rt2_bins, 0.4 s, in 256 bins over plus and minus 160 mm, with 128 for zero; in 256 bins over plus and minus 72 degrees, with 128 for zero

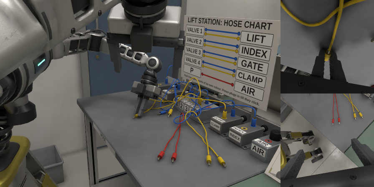R 358 -206 318, 10 51 -85, 96 -28 -5, 100. L 398 263 17, -35 -33 -87, 69 -72 0, 12. Base. Camera 287 -673 431, 12 94 -33, 99 -12 0

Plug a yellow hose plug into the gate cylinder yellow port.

0 128 128 128 128 128 128 23 128 128 146 128 128 128 255 128 128 128
